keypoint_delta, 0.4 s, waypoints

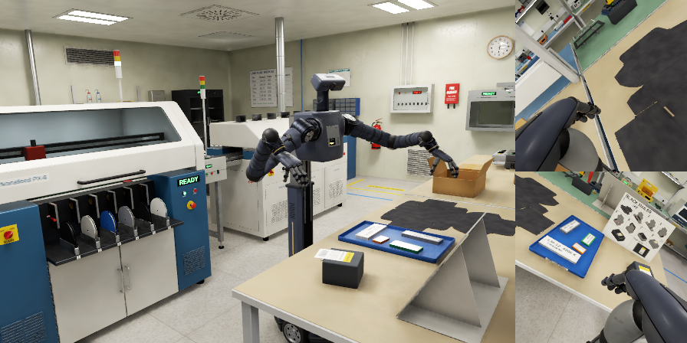R 150 349 1567, 8 99 10, 71 1 -70, 96, tips 15 -12 123, 21 106 124, 4 106 125, -13 107 122, -28 104 102. L 966 425 1953, 0 100 0, -74 0 67, 96, tips 15 12 123, 21 -106 124, 4 -106 125, -13 -107 122, -28 -104 102. Base. Camera 1428, -1 19 98, 100 3 0

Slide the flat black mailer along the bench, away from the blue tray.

R620564460525484540524495539 L500500500500500500500501500t500500500m500500500 B500500500
